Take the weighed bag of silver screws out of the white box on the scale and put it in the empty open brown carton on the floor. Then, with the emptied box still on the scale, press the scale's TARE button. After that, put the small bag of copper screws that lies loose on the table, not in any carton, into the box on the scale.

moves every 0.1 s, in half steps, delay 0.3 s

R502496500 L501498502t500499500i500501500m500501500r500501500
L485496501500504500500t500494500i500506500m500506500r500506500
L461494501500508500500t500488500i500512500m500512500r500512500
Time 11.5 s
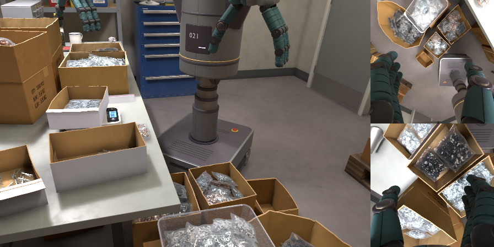C528 R363561619501600501587500451202t500381732i537616735m500616735r463616735e413388669 L553555479500600500413500549202t500620732i537383734m500383734r463383734e585387550

R501498502 L430492499500514500500t500489500i500512500m500512500r500512500
L408490498498518500500t500490500i500511500m500511500r500511500
L398488497498520500500t500493500i500511500m500511500r500511500
L395488499498520500500t500494500i500511500m500511500r500511500
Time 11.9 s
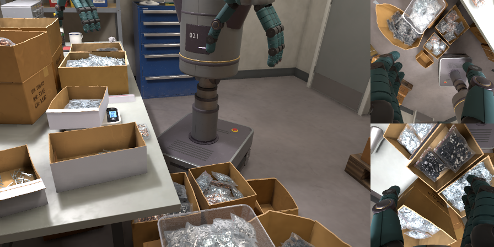C528 R363561619500600501587500451202t500381732i537616735m500616735r463616735e413388669 L545555479500600500416500554186t500609732i537394735m500394735r463394735e581388549

L396488497498522500500t500494500i500511500m500511500r500511500
L395488499500522500500t500493500i500511500m500511500r500511500
R502496500 L395488499500520502500t500492500i500511500m500511500r500511500
L396490497498520501500t500491499i500511500m500511500r500511500e449526481
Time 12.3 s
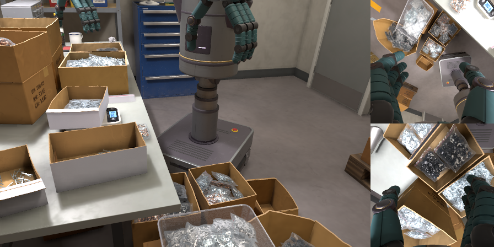C528 R363561619500600501587500451202t500381732i537616735m500616735r463616735e413388669 L522553478501600499425501566166t500601733i537407735m500407735r463407735e569391547

L396490497498522501500t500491499i500512500m500512500r500512500
L396490497498520501500t500491499i500512500m500512500r500512500
L398490497500520502500t500490500i500512500m500512500r500512500
L397488499500522502500t500490500i500512500m500512500r500512500
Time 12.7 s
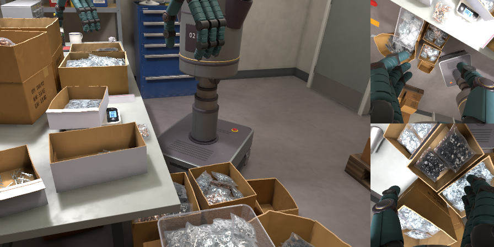C528 R363561619500600501587500451202t500381732i537616735m500616735r463616735e413388669 L499551477502600499436502577142t500592732i537421735m500421735r463421735e558395543

L396488497497522503500t500489500i500512500m500512500r500512500
L396488497497520503500t500489500i500512500m500512500r500512500
L398490497498520501500t500489500i500512500m500512500r500512500
L398490497498520501500t500489500i500511500m500511500r500511500
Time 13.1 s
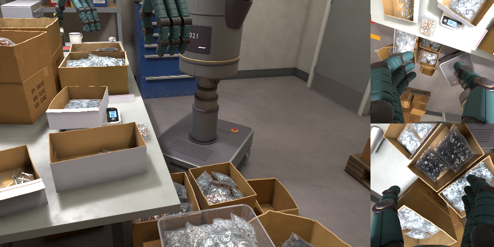C528 R363561619500600501587500451202t500381732i537616735m500616735r463616735e413388669 L476549476502600499449502586117t500581732i537435735m500435735r463435735e545402541

L396490497497520503500t500489500i500505500m500505500r500505500
L396488497497522503500t500488500i500504500m500504500r500504500e436556492
L398490497498522501500t500488500e435564494
L398490497498520501500t500488500
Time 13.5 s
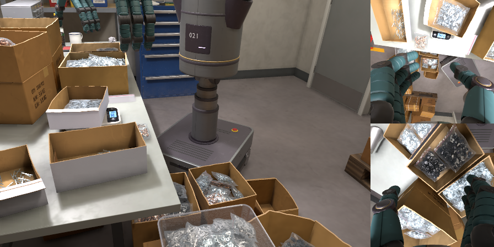C528 R363561619500600501587500451202t500381732i537616735m500616735r463616735e413388669 L453547475501600499463502593093t500569732i537448735m500448735r463448735e531411540

L400490498495520503500t500498500i500503500m500503500r500503500
L404490497495520503500t500493499i500505499m500505499r500505499
L420490499497516503500t500496500i500501500m500501500r500501500
L441494498497512503500t500494499i500501499m500501499r500501499
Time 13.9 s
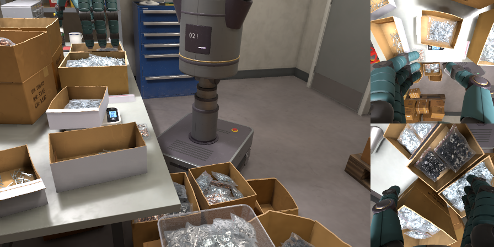C528 R363561619500600501587500451202t500381732i537616735m500616735r463616735e414388670 L431545474502600498478502598079t500557732i537449735m500449735r463449735e516425540

L466494498t500498500i500498500m500498500r500498500
Li500498500m500498500r500498500
L502496499
hold
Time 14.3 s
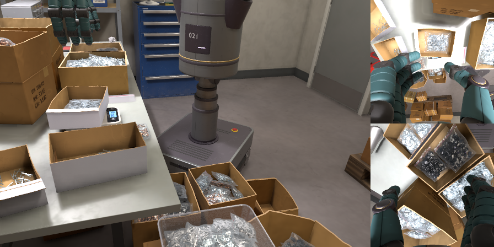C528 R363561619500600501587500451202t500381732i537616735m500616735r463616735e414388669 L417544474501600498488503599073t500553731i537452734m500452734r463452734e504437542

hold
hold
L504496501
L506492501
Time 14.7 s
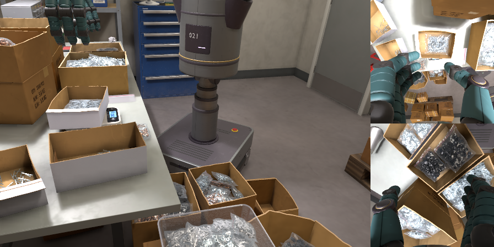C528 R363561619501600501587500451202t500381732i537616735m500616735r463616735e414388670 L416544474500600497487503599074t500553732i537450734m500450734r463450734e505436542

L508492500500502500500
hold
L504496501500500500500
hold
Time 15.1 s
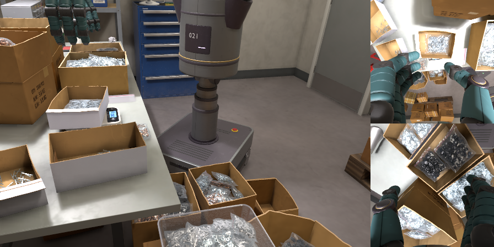C528 R363561619501600501587500451202t500381732i537616735m500616735r463616735e413388670 L417544473500600497488503599074t500553732i537450734m500450734r463450734e505436542

hold
L503498503
R504494501 L504502501
Re502512500 L504508501e494528499
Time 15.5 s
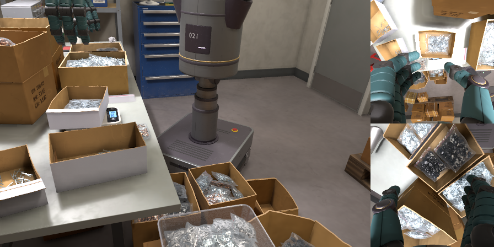C528 R363561619501600501587500451202t500381732i537616735m500616735r463616735e414388669 L417544473500600497488503599074t500553732i537450734m500450734r463450734e505436542

Re505516503 L504514501e494536499
R504496501e507520504 L505522503e494540499
Re509520504 L504522501e494540499
Re511524507 L504526501e492546500
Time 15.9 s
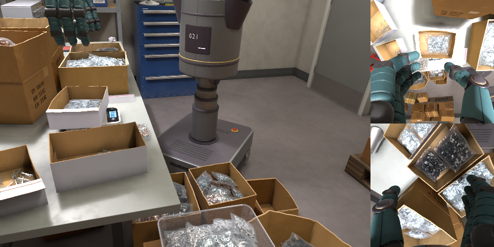C528 R363561619500600501587500451202t500381732i537616735m500616735r463616735e415389670 L417546473501600497488503599074t500553732i537450734m500450734r463450734e505439542

Re511526507 L504530501e492550500
Re513528507 L503534503e492552500
Re515530508 L504538501e494554499
Re515532508 L504540501e494556499
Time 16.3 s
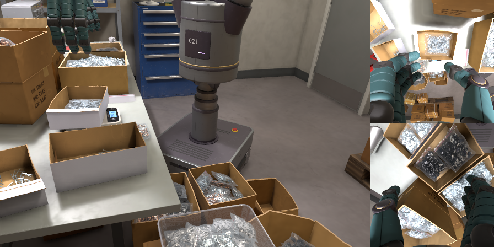C528 R363561619500600500587500451202t500381732i537616735m500616735r463616735e419392673 L417552473500600497488503599074t500553732i537450734m500450734r463450734e505445542

Re515532508 L504540501e494556499
Re513534507 L503540503e492556500
Re513534507 L504540501e492556500
Re513534505 L504538501e494556500
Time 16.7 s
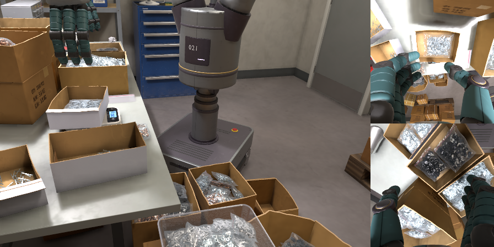C528 R363561619500600500587500451202t500381732i537616735m500616735r463616735e423398676 L417562473501600497488503599074t500553732i537450734m500450734r463450734e505454542

Re513534505 L504536501e494554499
Re511534505 L504534501e494554499
Re509532504 L504532501e494550500
Re505530503 L501528502e494546500
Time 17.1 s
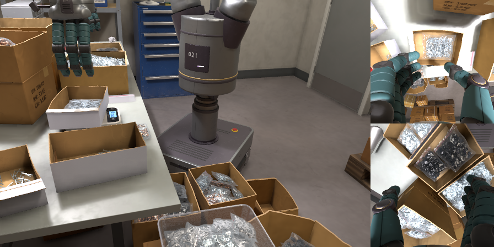C528 R363561619500600500587500451202t500381732i537616735m500616735r463616735e428404678 L417571473501600497488503599074t500553732i537450734m500450734r463450734e505463542

Re504526501 L501522502e494540500
Re500522498 L504518501e494534500
R504498501 L504514501e494530499
L504508501e494524499
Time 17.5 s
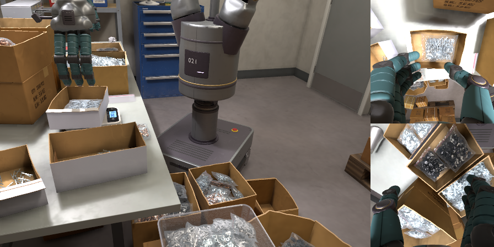C528 R363561619500600500587500451202t500381732i537616735m500616735r463616735e431409680 L417578474500600497488503599074t500553732i537450734m500450734r463450734e505471542

L504502501
hold
hold
hold
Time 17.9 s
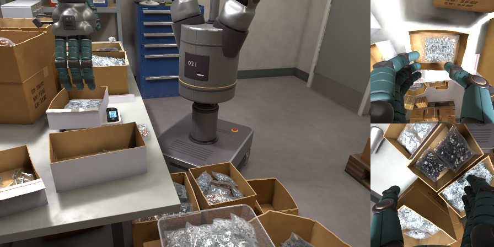C528 R363561619501600501587500451202t500381732i537616735m500616735r463616735e433411681 L417580473500600497488503599074t500553732i537450734m500450734r463450734e505473542

L493516513
L484534525
L477548534500502500500
L478548530
L487546519
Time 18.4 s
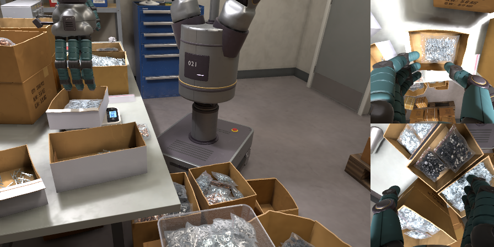C528 R363561619501600501587500451202t500381732i537616735m500616735r463616735e432411681 L416583475500600497488503599074t500553732i537450734m500450734r463450734e504475542

L496546509
L501544502
L503540503
L503534503
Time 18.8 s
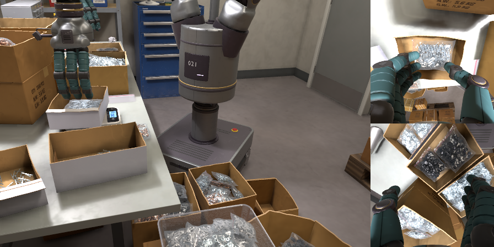C528 R363561619501600501587500451202t500381732i537616735m500616735r463616735e432411681 L411594480501600497489503599074t500553732i537450734m500450734r463450734e500479543

L502526500
L502524500
L504522501
L504516501
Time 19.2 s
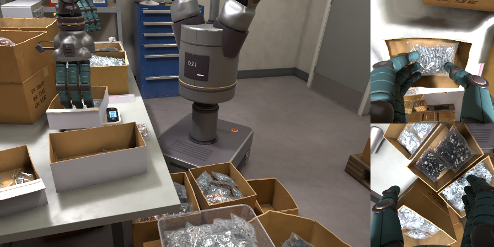C528 R363561619501600501587500451202t500381732i537616735m500616735r463616735e432411681 L411603480501600497489503599074t500553732i537450734m500450734r463450734e499483543

hold
Lt500501501
L503504503
Lr500499501
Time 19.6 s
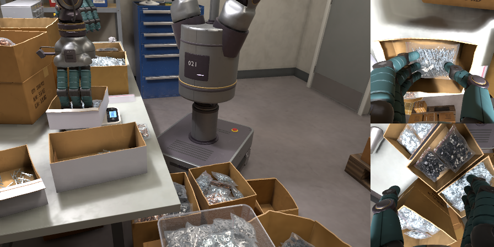C528 R363561619501600501587500451202t500381732i537616735m500616735r463616735e432411681 L411606480500600497489503599074t500552731i537450734m500450734r463450734e499485542

Lt500498500i500503500m500503500r500502500
Lt500492500i500509500m500508500r500508500
Lt500488500i500512500m500511500r500512500
Lt500488500i500512500m500511500r500512500
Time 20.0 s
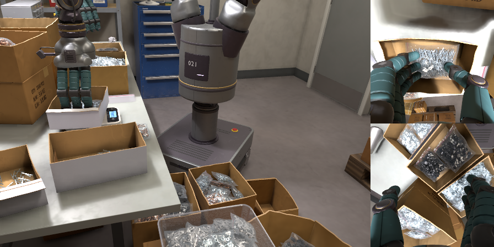C528 R363561619501600501587500451202t500381732i537616735m500616735r463616735e432411681 L411606480500600496488504599073t500552732i537450734m500450734r463450734e499484542

Lt500498500i500512500m500512500r500512500
Lt500503500i500513500m500512500r500512500
Li500513500m500513500r500512500
L503502505i500514499m500513499r500513499
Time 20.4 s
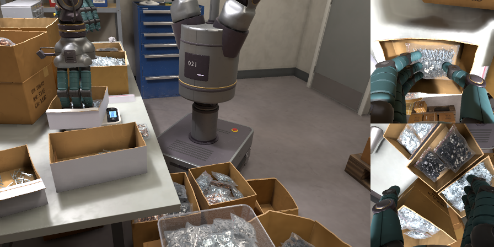C528 R363561619501600501587500451202t500381732i537616735m500616735r463616735e432411681 L411606479500600496488504599057t500544732i537458735m500458735r463460735e499485542

Li500515499m500514499r500513499
Lt500493499i500504498m500503499r500502499
Lt500483496i500506497m500505497r500504498
Lt500474494i500509496m500508496r500507497
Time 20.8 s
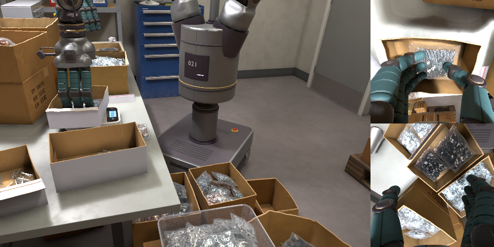C528 R363561619501600501587500451202t500381732i537616735m500616735r463616735e432411681 L411606479500600496489504599052t500549732i537469736m500469735r463472735e499484542

R502496500 Lt500475493m500511496r500510496
Li500510497
Lt500485496i500509498m500510498r500509498
Li500509498m500509498r500508499
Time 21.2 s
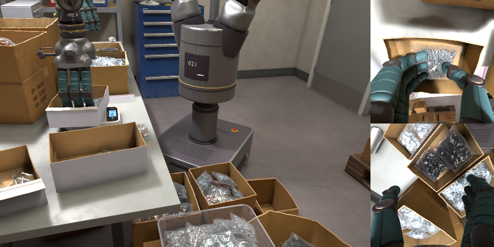C528 R363561619501600501587500451202t500381732i537616735m500616735r463616735e432411681 L411607480500600496489504599036t500538730i537475734m500474733r463476733e499485542

Lt500489497m500509498r500508499
Lt500489497i500508498m500509498r500508498
Lt500489497i500508498m500509498r500508498
hold
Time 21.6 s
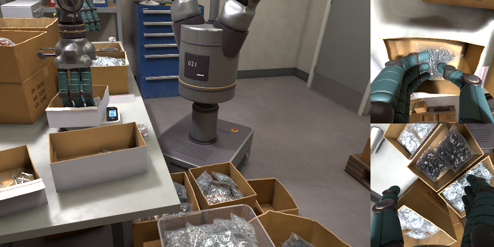C528 R363561619501600501587500451202t500381732i537616735m500616735r463616735e432411681 L411607480500600496489504599020t500528728i537481732m500480733r463482732e499484542

Lt500490497i500507498m500508498r500507498
Lt500490497i500507499m500508498r500507498
Lm500508498
Lt500491497i500506499m500509498r500507499
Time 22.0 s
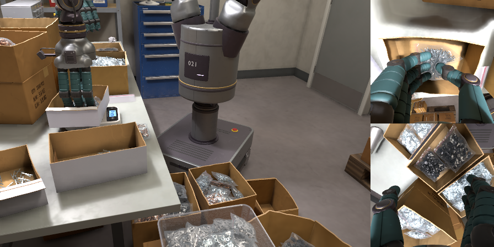C528 R363561619501600501587500451202t500381732i537616735m500616735r463616735e432411681 L411607480500600496489504599013t500524728i537485732m500483732r463486732e499484542

Lt500490497i500507498m500509498r500507499
Lr500507498
Rt500502501i500499500m500499500r500499500 Lt500490497i500506498m500509497r500507498
Rt500524510i500488506m500488506r500488506 Lt500489497i500506499m500510497r500507498
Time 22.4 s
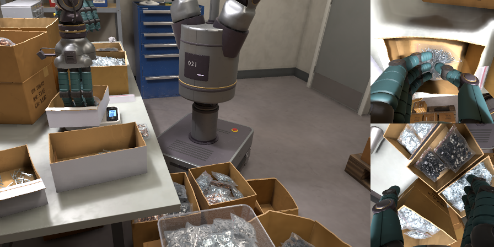C528 R363561619501600501587500451202t500381732i537616735m500616735r463616735e432411681 L411607480500600496489504599008t500522728i537488732m500485733r463488732e499484542

Rt500577517i500452515m500452515r500452515 Lr500507498
Rt500627505i500420515m500420515r500420515 Li500506499m500510497r500507498
Rt500657470i500419509m500419509r500419509 Lt500489496i500507498m500511497r500508498
Rt500619463i500447502m500447502r500447502 Lt500489496
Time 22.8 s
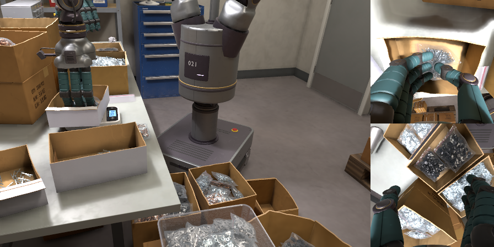C528 R363561619501600501587500451193t500391737i537611737m500611737r463611737e432411681 L411607480500600496489504599006t500520728i537491732m500486734r463491732e499484542

Rt500569467i500478499m500478499r500478499 Lt500488495i500506498m500512496
Rt500524485i500494500r500494500 Li500506498r500507497
Rt500512491i500492494m500471493r500492494 Lt500488495m500512496r500507497
Rt500497497i500485475m500461473r500485475
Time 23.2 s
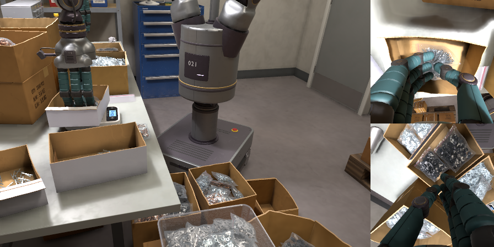C528 R363561619501600501587500451000t500527732i537528751m500546752r463528751e432411681 L411607480500600496489504599004t500519728i537493732m500487734r463493733e499484542

Rt500480499i500486444m500466442r500486444 Li500505498
Rt500473501i500503431m500473428r500503431 Lt500488495r500507497
Rt500472504i500510454m500474442r500510454 Lm500511496
Rt500475509m500473451
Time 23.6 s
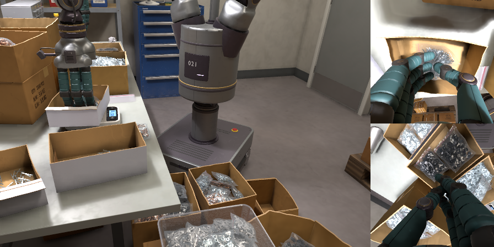C528 R363561619501600501587500451000t500530728i537510736m500545745r463510736e432411681 L411607480500600496489504599002t500519728i537495732m500488734r463494733e499484542

Rt500485503i500506495m500495483r500506495 Li500505499
Rt500491502i500503494m500499493r500503494
Rt500496501m500499496 Lm500512496
Rt500498502m500498497 L503492503t500488496
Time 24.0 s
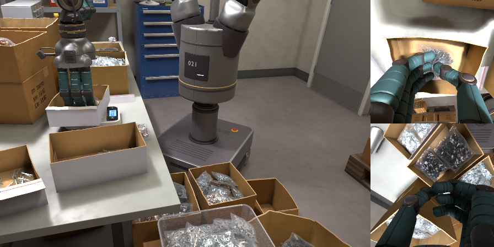C528 R363561619501600501587500451000t500506728i537516679m500521680r463516679e432411681 L411607480500600496489504599001t500518728i537495732m500488734r463495732e499484542

L503472503
Rt500499502 L504448501t500487495i500505498m500512495r500506498
Rt500500501 L504424499m500513495r500507498
Rm500499499 L504408501t500486495i500505498
